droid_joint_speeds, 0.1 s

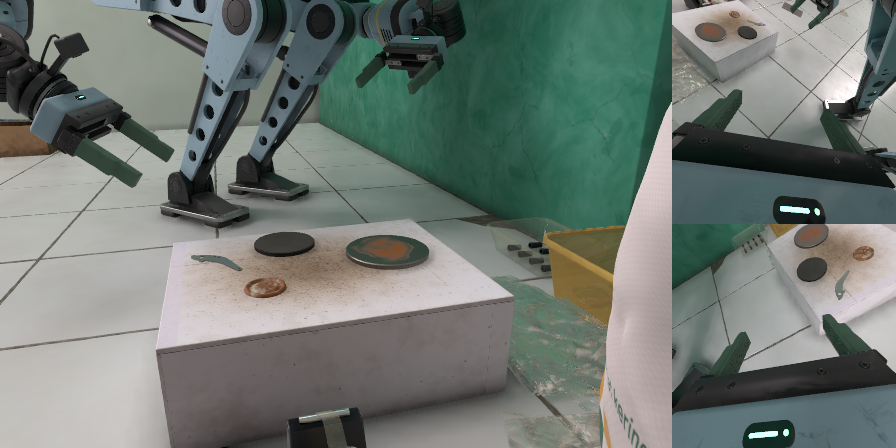R joints -5 28 13 84 -50 41 -120, 238 -411 193, 67 43 -60, 48 -87 -8, 102. L joints 39 8 -18 97 63 -85 93, 373 20 275, -22 -82 -53, -97 22 7, 110. Torso joints 41. Camera 772 -813 310, -50 81 -31, 85 52 -2

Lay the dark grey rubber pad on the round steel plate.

[0.05, 0.00, -0.11, 0.26, -0.06, -0.60, 0.43, 0.11, 0.00, 0.00, 0.00, 0.00, 0.00, 0.00, 0.00, 0.00, 0.000]
